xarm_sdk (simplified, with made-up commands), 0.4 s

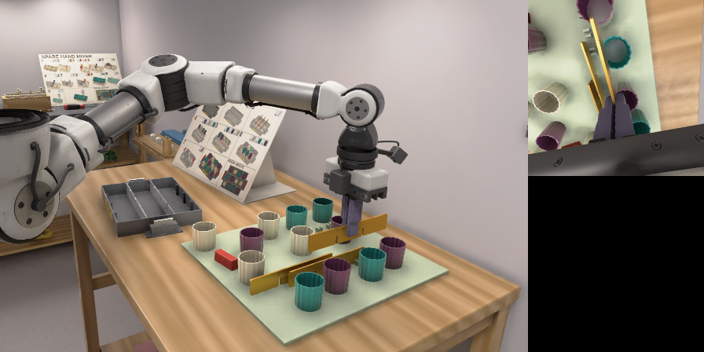R 764 -115 118, 0 0 -100, 0 -100 0, 2. Base. Camera 218 -648 467, 53 79 -32, 84 -55 3
arm.set_servo_cartesian([764.3, -115.2, 117.6, -179.9, -0.1, -0.1])
arm.set_gripper_position(16)
base.move(0.0, 0.0, 0.0)

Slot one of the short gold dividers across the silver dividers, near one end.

arm.set_servo_cartesian([731.4, -14.3, 118.7, -179.8, 0.5, -1.4])
arm.set_gripper_position(3)
